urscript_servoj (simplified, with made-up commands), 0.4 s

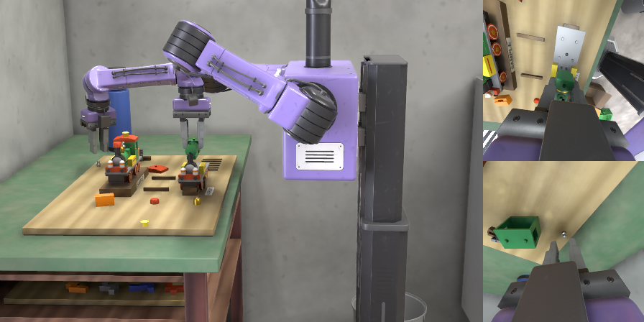R joints 97 16 67 30 -46 -98 -94, 710 -279 77, 10 -11 -99, 69 72 -1, 23. L joints 122 5 74 98 -33 -89 22, 381 -80 137, 0 0 -100, -100 -3 0, 31. Torso joints 705. Base. Camera 53 1684 526, 11 -96 -24, -99 -11 -2
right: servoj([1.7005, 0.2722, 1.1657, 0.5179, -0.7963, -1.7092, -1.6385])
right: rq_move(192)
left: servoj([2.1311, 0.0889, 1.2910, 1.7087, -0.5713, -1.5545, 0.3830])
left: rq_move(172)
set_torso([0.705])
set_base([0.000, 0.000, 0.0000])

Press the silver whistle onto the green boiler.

right: servoj([1.6873, 0.2745, 1.1537, 0.5286, -0.8133, -1.6707, -1.6453])
left: servoj([2.1320, 0.0917, 1.2905, 1.7121, -0.5721, -1.5541, 0.3831])
left: rq_move(253)
set_base([0.000, 0.000, 0.0001])
